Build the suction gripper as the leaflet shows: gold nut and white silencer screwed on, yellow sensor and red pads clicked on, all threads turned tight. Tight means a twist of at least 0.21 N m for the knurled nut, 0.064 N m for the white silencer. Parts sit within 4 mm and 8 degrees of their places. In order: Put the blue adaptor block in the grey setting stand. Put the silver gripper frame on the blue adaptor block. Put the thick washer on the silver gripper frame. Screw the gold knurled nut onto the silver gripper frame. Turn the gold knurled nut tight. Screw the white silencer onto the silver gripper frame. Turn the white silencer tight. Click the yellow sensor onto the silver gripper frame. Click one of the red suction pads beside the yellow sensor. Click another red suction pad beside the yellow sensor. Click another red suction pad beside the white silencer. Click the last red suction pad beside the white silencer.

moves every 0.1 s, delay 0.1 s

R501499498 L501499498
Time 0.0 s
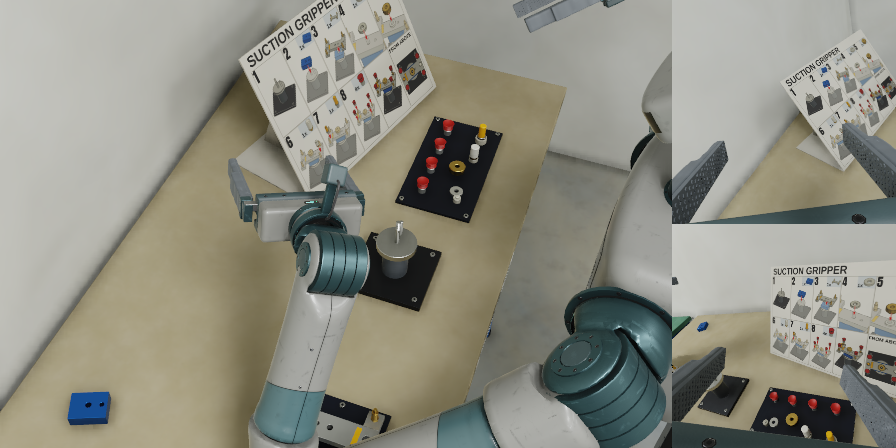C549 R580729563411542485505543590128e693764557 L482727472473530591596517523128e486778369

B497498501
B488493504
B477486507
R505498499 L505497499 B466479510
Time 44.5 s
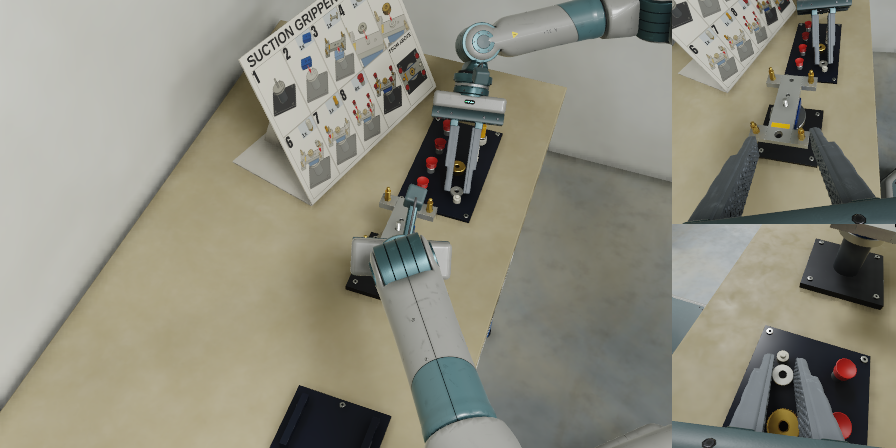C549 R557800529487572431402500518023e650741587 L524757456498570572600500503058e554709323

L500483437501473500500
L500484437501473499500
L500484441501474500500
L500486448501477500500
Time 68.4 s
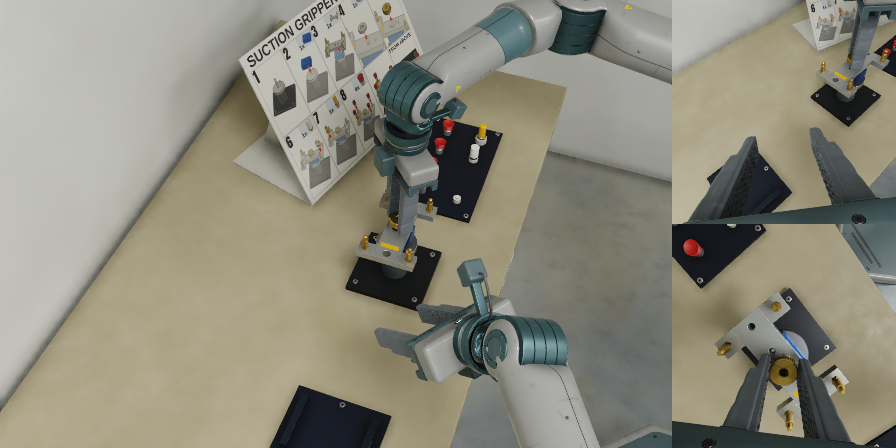C549 R528773485500600500536500407029e594710539 L523748418459568561583500556058e576709297

R501499500500547500500
R501499500500560500500
R501499500500565500500
R501499500500566500500
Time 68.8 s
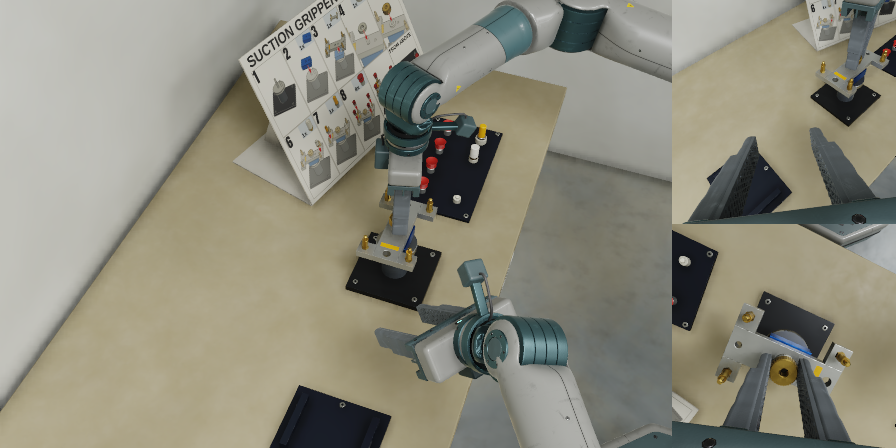C549 R528773485500600500472500404029e595708539 L523748418459568561583500556058e575709297

R501499501500566500500
R501499501500566500500
R501499501500566500500
R501499501500567500500
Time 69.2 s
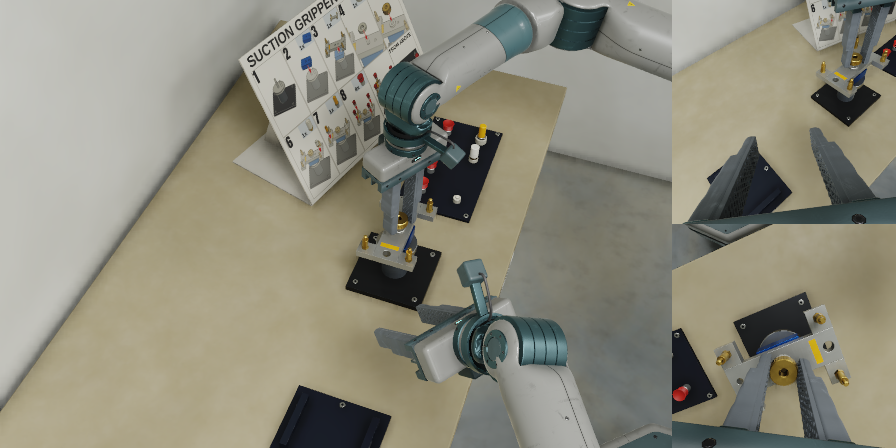C549 R527773484500600499411499455029e595707539 L523748418459568561583500556058e575709297

R501499502500567500500
R501499502500566500500
R501499502500566500500
R501499502500566500500e499494497
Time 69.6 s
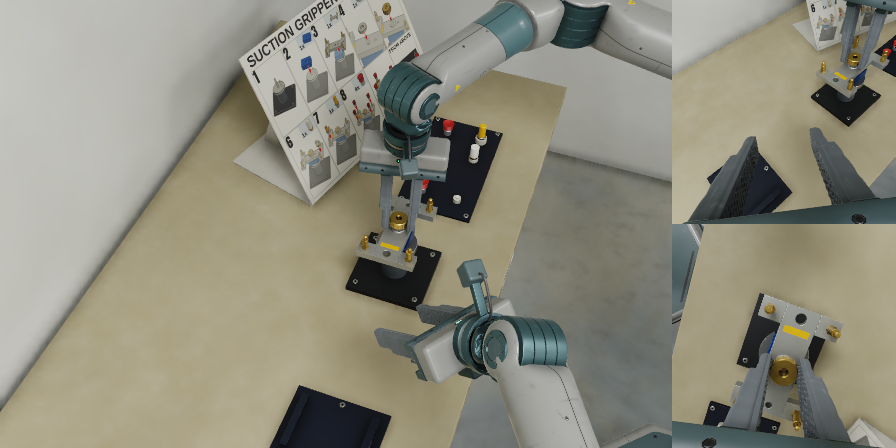C549 R527773484499600499406500535029e595706538 L523748418459568561583500556058e575709297

R501499502500566500500
R501499502500566499500
R502499503500566499500
R502499503500566500500
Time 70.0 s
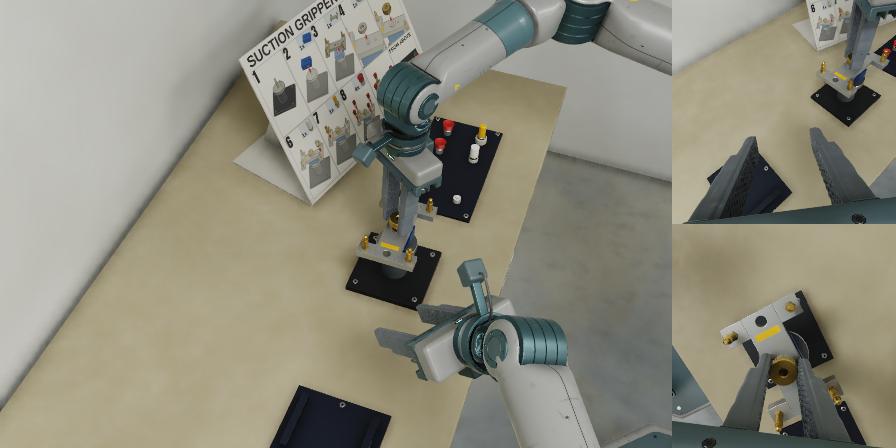C549 R527773485499600500462500593029e595703538 L523748418459568561583500556058e575708297

R502499503500567500500
R502499502500567500500
R502499502500566500500e500491496
R503499502500566500500
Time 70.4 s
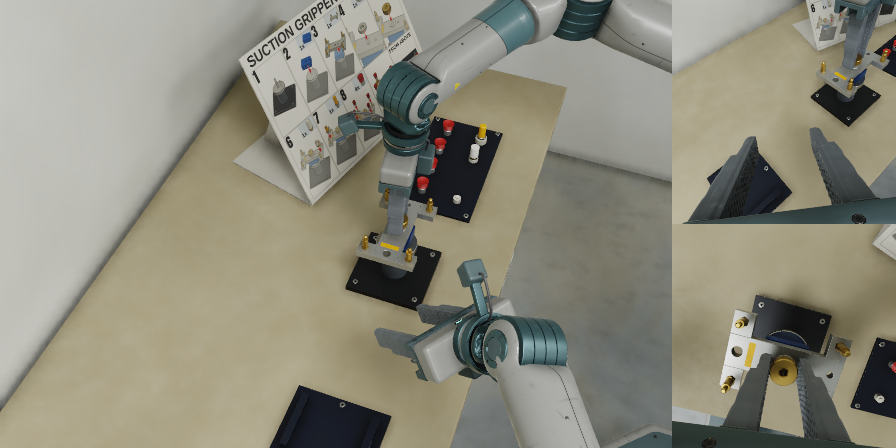C549 R527773485499600500543500590029e595701538 L523748418459568561583500556058e575708297

R503499502500566500500
R503499502500566500500
R503499501500566500500
R503499501500566500500
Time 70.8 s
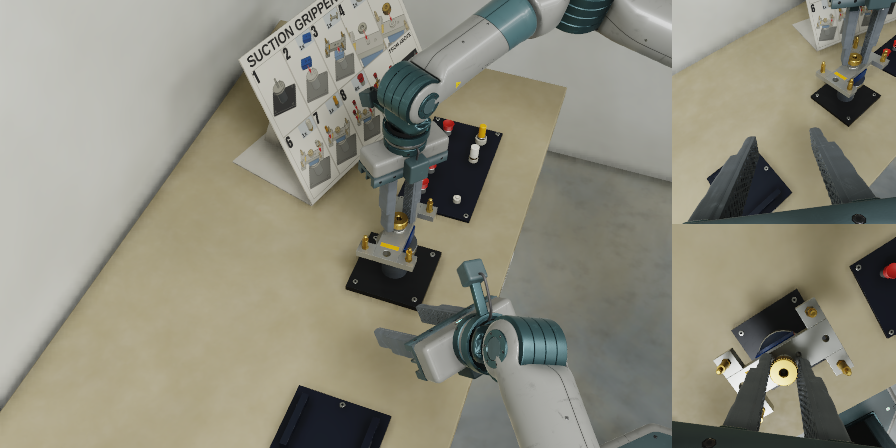C549 R527773485499600500595501530029e596698537 L523748418459568561583500556058e575709297

R503499501500561500500
R502499501500541500500
hold
R501499501500506500500
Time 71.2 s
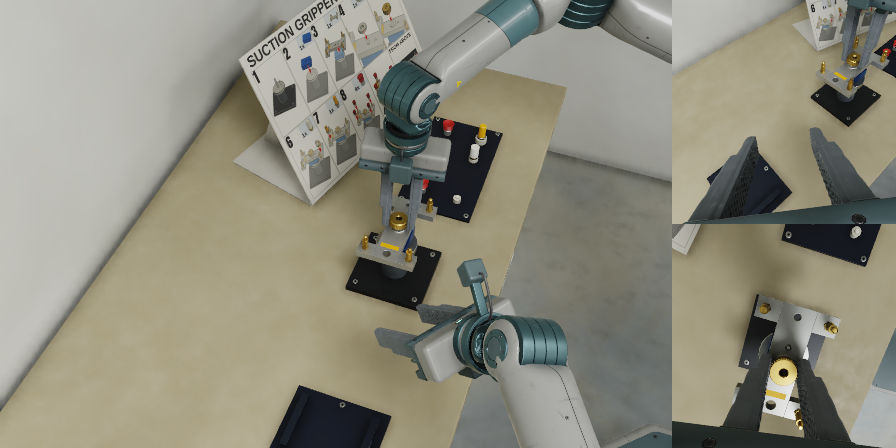C549 R527773485500600500597500475029e596695537 L523748418459568561583500556058e575709297

hold
hold
R501499501500500500510
R501499501500500500509
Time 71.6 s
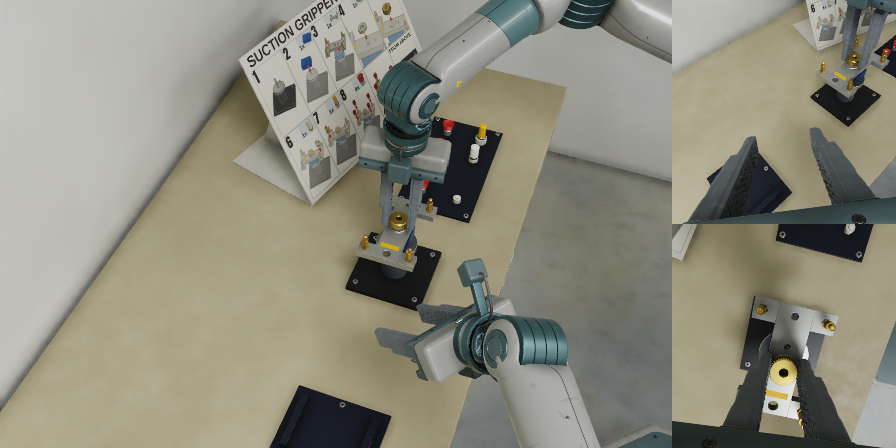C549 R527773485500600500596500473039e596695537 L523748418459568561583500556058e575709297

hold
R502499500
R502499500500494500500
R502499500500474500500
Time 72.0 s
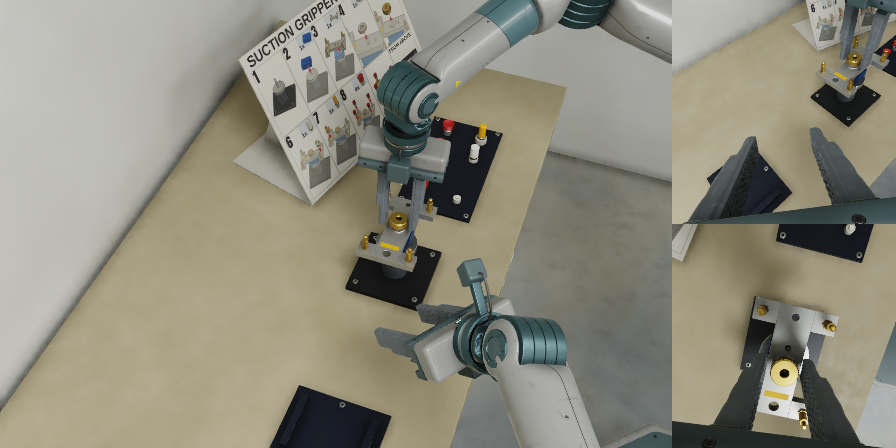C549 R527773486500600500597500475038e596695537 L523748418459568561583500556058e575709297

R501499500499453500500
R501499501499440500500
R500499501500436500500
R501500500500434501500
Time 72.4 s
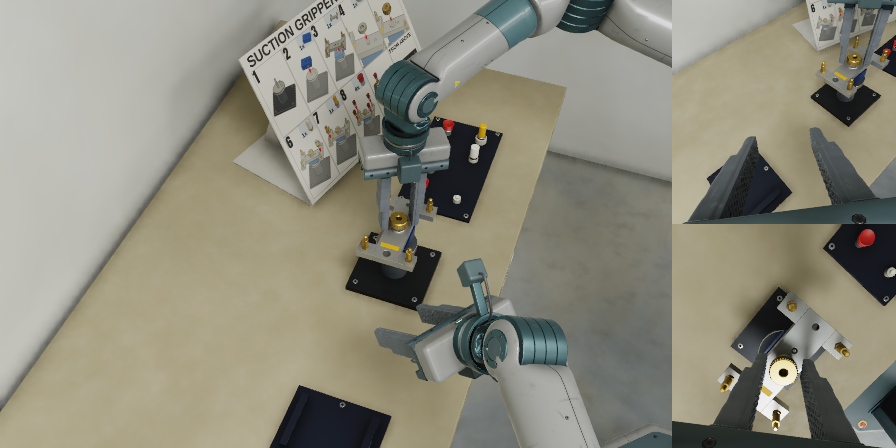C549 R527773486500600500592500539038e595699537 L523748418459568561583500556058e575709297

R501499499500434501500
R501499500500434501500
R501499500500434500500e498506498
R501500500500434500500
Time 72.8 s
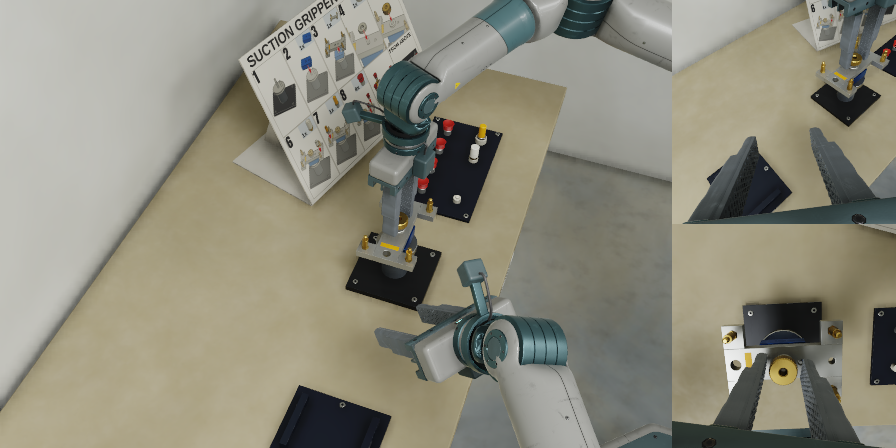C549 R527773485500600500534500594038e595701538 L523748418459568561583500556058e576709297

R501499499500434500500
R502499499500434500500
R502499499500434500500
R502499500500434500500
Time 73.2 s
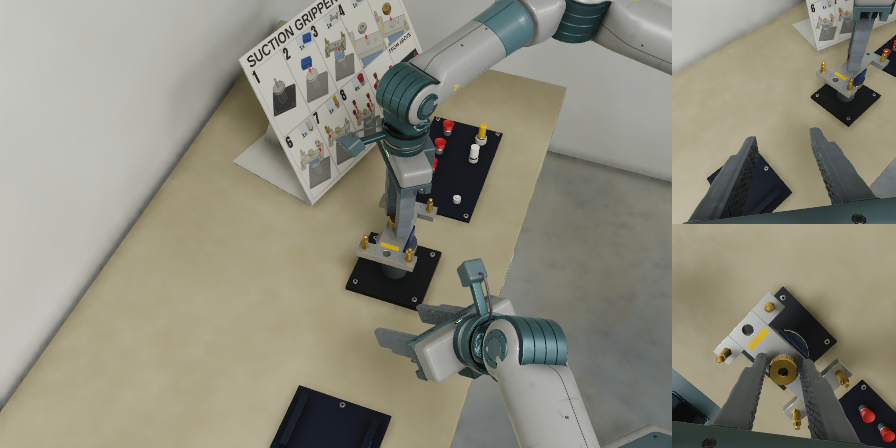C549 R527773485500600500454500589038e595704538 L523748418459568561583500556058e575708297

R502499500500434500500
R503499500499434500500
R502499500499434500500
R502499501500434500500
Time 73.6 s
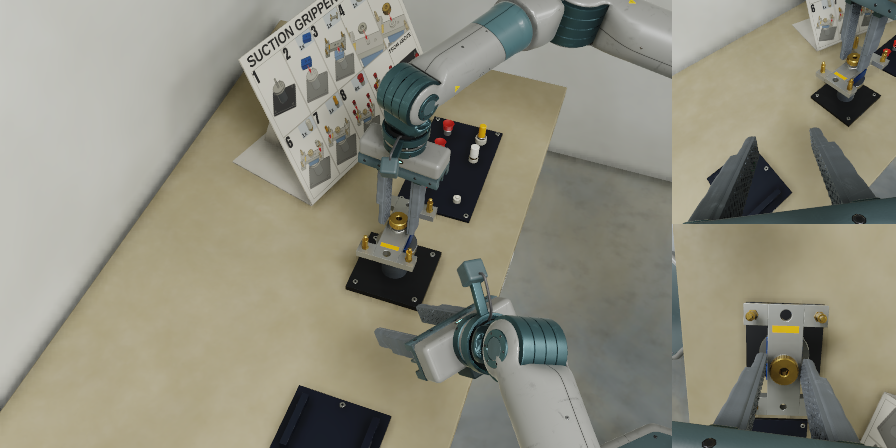C549 R527773485500600500404500526038e595706538 L523748418459568561583500556058e575708297

R502500501500434500500
R503499501500434500500
R503499501500434500500e499504499
R502499501500434500500
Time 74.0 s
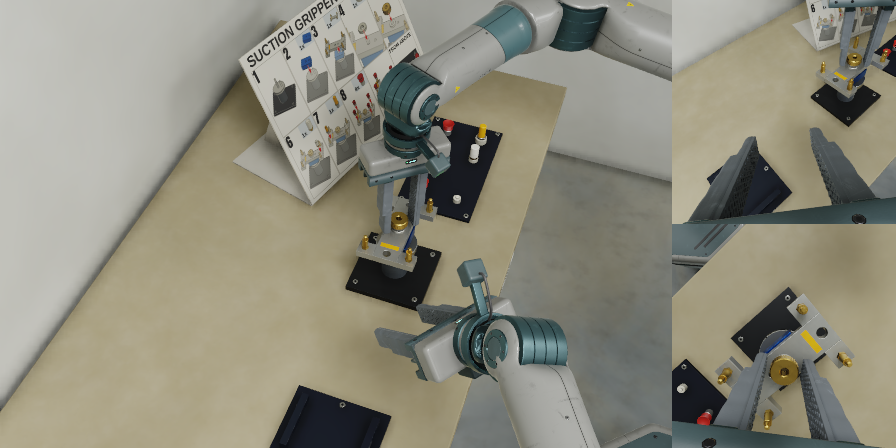C549 R527773485500600500415500447038e594708539 L523748418459568561583500556058e576708297

R502499501500434500500
R502499501500434500500
R502499502500434500500
R502499502500434500500
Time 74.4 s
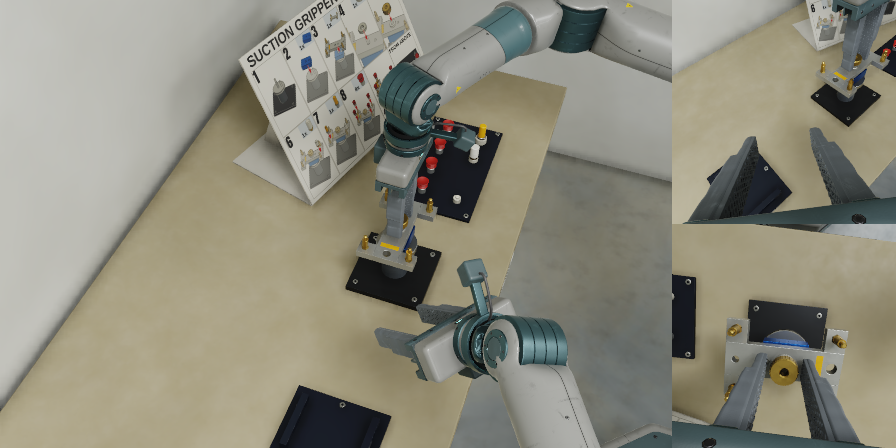C549 R528773485500600500482500402038e594709539 L523748418459568561583500556058e576708297

R501499502500439500500
R501499501500459500500
R501499501500480500500
hold
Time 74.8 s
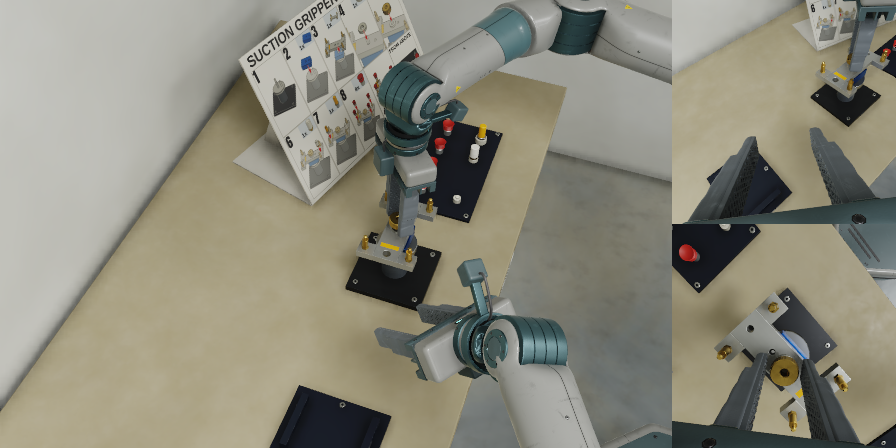C549 R527773485500600500537500407038e594710539 L523748418459568561583500556058e576708297

hold
hold
R502499500500501500462
hold
hold
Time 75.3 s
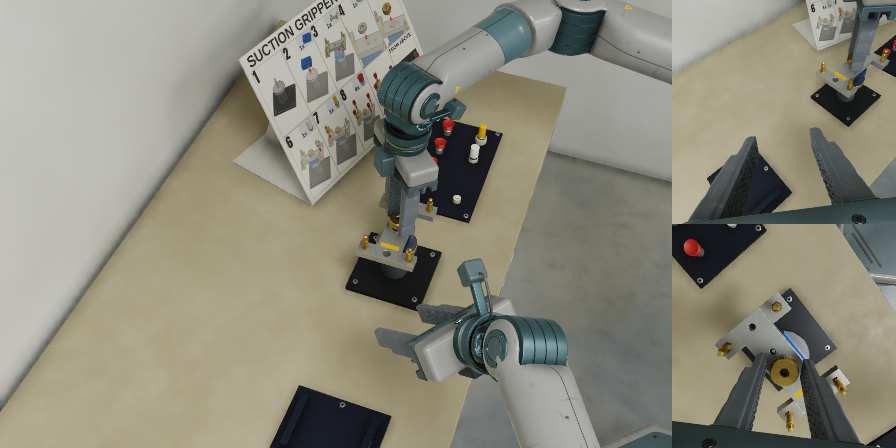C549 R528773485500600500538500407029e594710539 L523748418459568561583500556058e576708297

R501499501
R501499501500505501500
R501499501500525501500
R501499500500546500500e500496498
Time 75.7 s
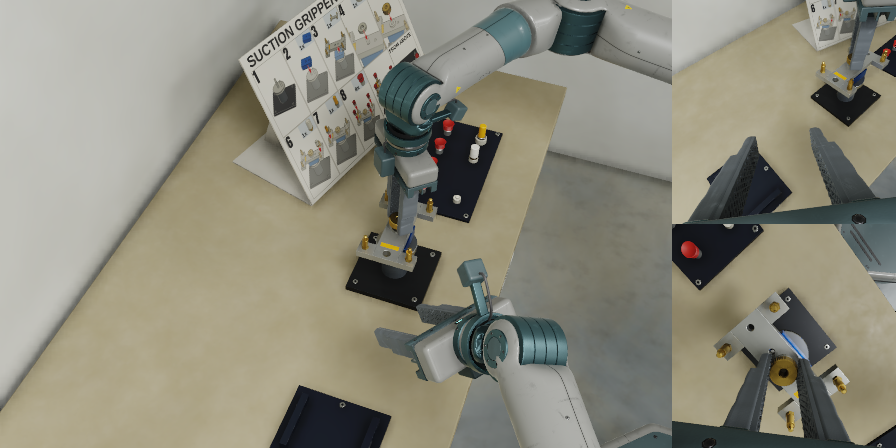C549 R528773485500600500528500404029e594710539 L523748418459568561583500556058e576708297

R501499500500560500500
R501499500500565500500
R501499500500566500500
R501499501500566500500
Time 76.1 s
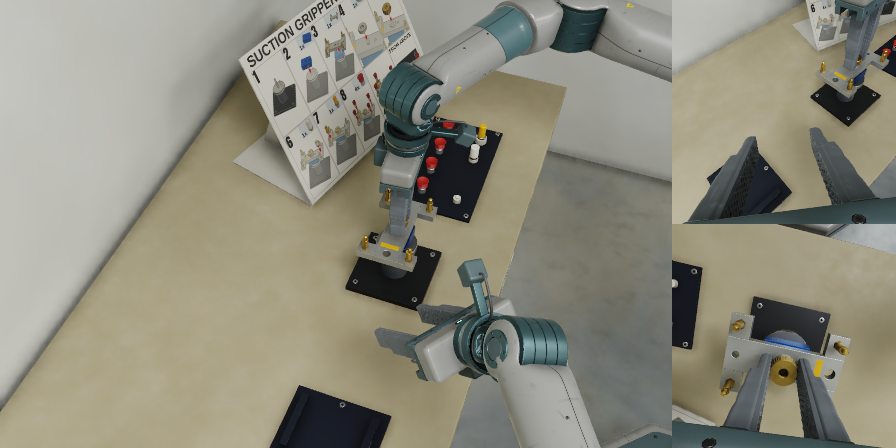C549 R528773485500600500453500412029e594708539 L523748418459568561583500556058e575709297

R501499501500566500500
R500499501500567500500
R500499501500567500500
R500499502500566500500
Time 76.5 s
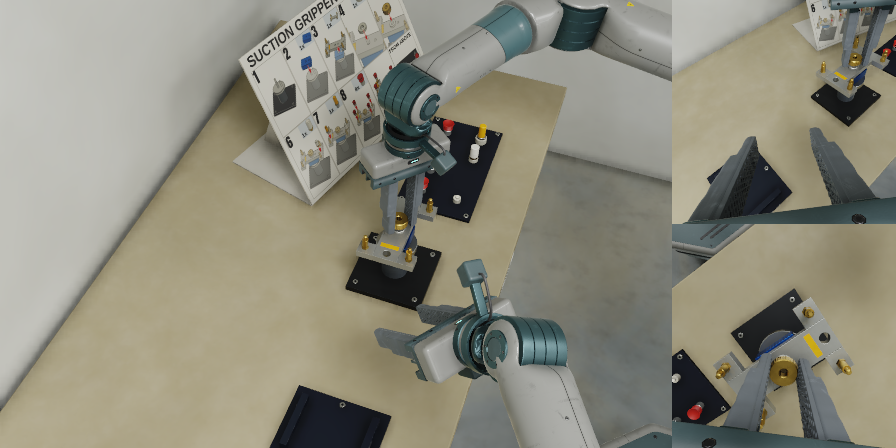C549 R527773484500600500403500475029e594707539 L523748418459568561583500556058e575709297

R501499502500566500500e498494496
R501499502500566500500
R501499502500566500500
R501499502500566500500
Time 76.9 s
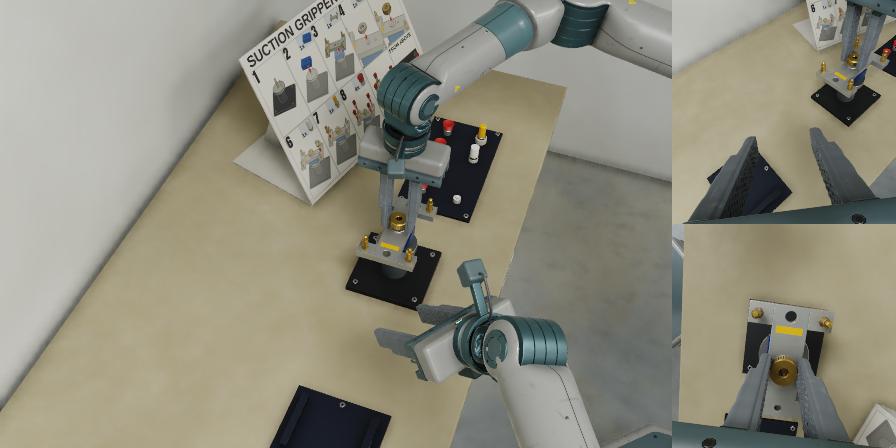C549 R527773484499600499416500554029e595705538 L523748418459568561583500556058e575708297

R501499503500566500500
R502499503500566499500
R502499503500566499500
R502499503500567499500
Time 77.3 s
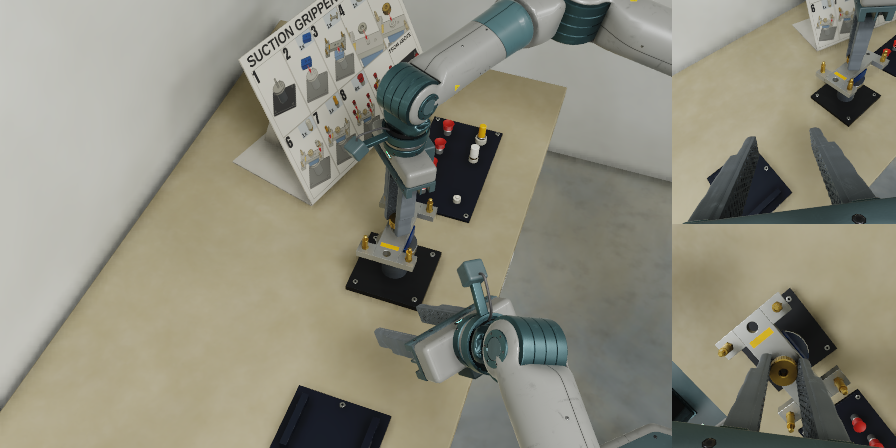C549 R526773485500600499482501598029e595704538 L523748418459568561583500556058e575708297

R502499502500567500500e499492496
R502499502501566500500
R503499502501566500500
R503499502500566500500
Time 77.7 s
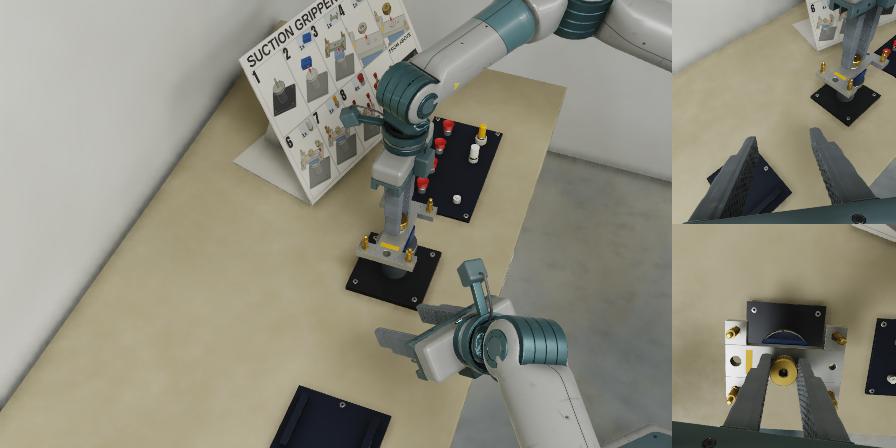C549 R527773485499600499561501580029e595701538 L523748419459568561583500556058e575709297

R503499502500566500500
R503499502500566500500
R503499501500566499500
R503499501500561499500
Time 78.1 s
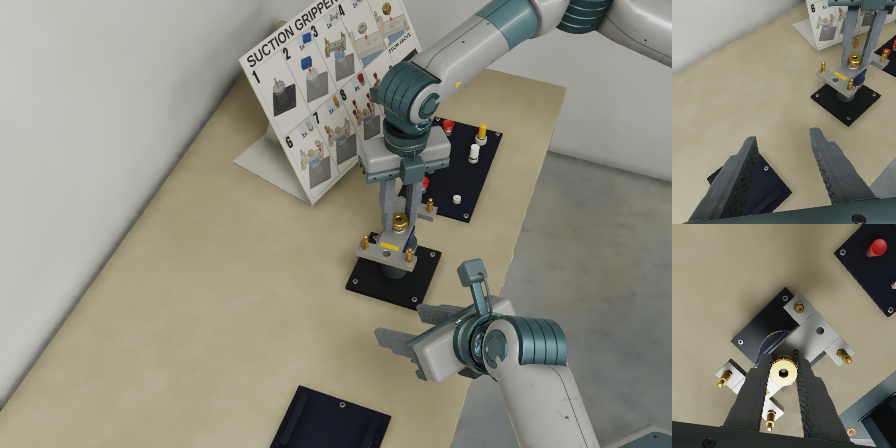C549 R527773485499600500600501510029e596698538 L523748418459568561583500556058e575709297

R502499501500541499500
hold
R502499501500506500500
hold
